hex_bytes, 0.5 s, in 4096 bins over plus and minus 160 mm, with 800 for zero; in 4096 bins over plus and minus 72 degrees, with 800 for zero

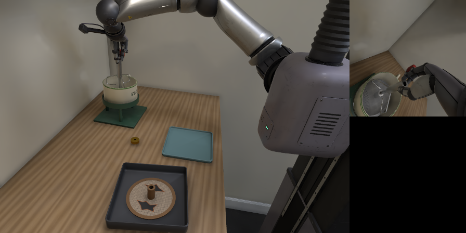R -189 259 800, -1 100 7, 9 -7 99, 13, tips 14 27 104, 20 53 105, 6 53 105, -8 36 46. Base. Camera 1359, 4 52 85, 100 -7 0

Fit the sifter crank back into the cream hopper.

7F97E49C1800800800FF0800800800800800800800800800800800800800800800
